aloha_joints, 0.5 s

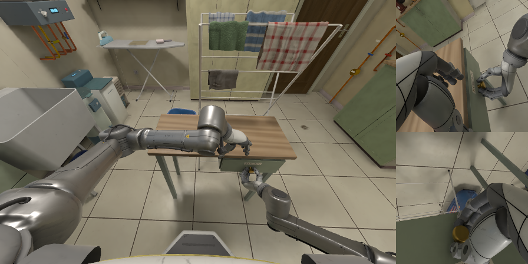R joints -1 55 -57 118 -29 -40 -51, 484 -279 715, 96 -20 -18, 0 64 -77, 19, tips 15 29 133, 25 68 135, 6 62 134, -11 59 130. L joints 60 22 -65 125 49 -75 32, 452 -140 916, 1 0 -100, -29 96 -1, 100, tips 9 7 134, 25 -109 136, 7 -109 135, -12 -109 131. Torso joints 687. Base. Camera 134 1 1386, 69 2 -73, 3 -100 0
[1.049, 0.392, -1.139, 2.176, 0.850, -1.309, 0.557, 0.96, 0.009, 0.007, 0.134, 0.025, -0.109, 0.136, 0.007, -0.109, 0.135, -0.012, -0.109, 0.131, -0.016, 0.968, -0.990, 2.055, -0.505, -0.704, -0.891, 0.19, 0.015, 0.029, 0.133, 0.025, 0.068, 0.135, 0.006, 0.062, 0.134, -0.011, 0.059, 0.130, 0.687, 0.000, 0.000, 0.000]

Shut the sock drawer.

[0.997, 0.549, -1.065, 2.357, 0.838, -1.407, 0.698, 0.96, 0.009, 0.007, 0.134, 0.025, -0.108, 0.136, 0.007, -0.109, 0.136, -0.012, -0.109, 0.131, -0.041, 0.962, -0.986, 2.079, -0.511, -0.726, -0.877, 0.49, 0.013, 0.018, 0.134, 0.025, 0.083, 0.135, 0.006, 0.084, 0.135, -0.012, 0.084, 0.132, 0.687, 0.000, 0.000, 0.000]
